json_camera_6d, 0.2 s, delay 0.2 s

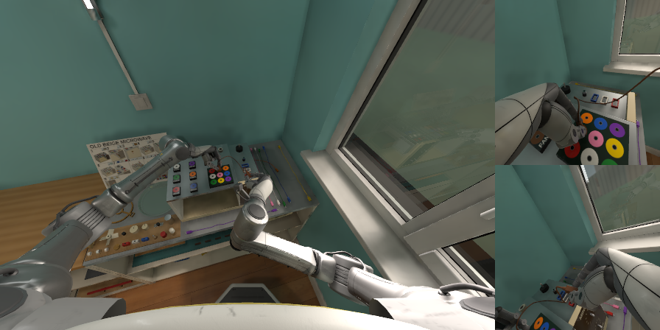R 13 46 650, -43 -23 87, 87 -37 33, 1, tips 16 37 135, 18 61 135, 7 49 68, -11 46 61. L -140 5 791, 41 73 54, -50 68 -54, 0, tips 16 -37 133, 18 -59 135, 7 -49 68, -11 -47 60. Base. Head 0 49. Camera 1636, 0 -66 -75
{"right": {"position": [0.013, 0.046, 0.650], "rotation": [-0.251, -0.897, -0.363, 0.868, -0.375, 0.325], "gripper": 0.001, "thumb": [0.016, 0.037, 0.135], "index": [0.018, 0.061, 0.135], "middle": [0.007, 0.049, 0.068], "ring": [-0.011, 0.046, 0.061]}, "left": {"position": [-0.140, 0.005, 0.791], "rotation": [0.759, 0.047, -0.649, -0.502, 0.677, -0.538], "gripper": 0.000, "thumb": [0.016, -0.037, 0.133], "index": [0.018, -0.059, 0.135], "middle": [0.007, -0.049, 0.068], "ring": [-0.011, -0.047, 0.060]}, "base": [0.000, 0.000, 0.000], "head": [0.001, 0.850]}

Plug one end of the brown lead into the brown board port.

{"right": {"position": [0.012, 0.045, 0.651], "rotation": [-0.251, -0.897, -0.363, 0.868, -0.375, 0.325], "gripper": 0.000, "thumb": [0.013, 0.046, 0.132], "index": [0.019, 0.053, 0.133], "middle": [0.007, 0.048, 0.068], "ring": [-0.011, 0.046, 0.061]}, "left": {"position": [-0.140, 0.002, 0.790], "rotation": [0.760, 0.047, -0.648, -0.503, 0.675, -0.540], "gripper": 0.001, "thumb": [0.019, -0.065, 0.121], "index": [0.023, -0.031, 0.121], "middle": [0.007, -0.049, 0.068], "ring": [-0.011, -0.046, 0.060]}, "base": [0.000, 0.000, -0.001], "head": [-0.001, 0.850]}
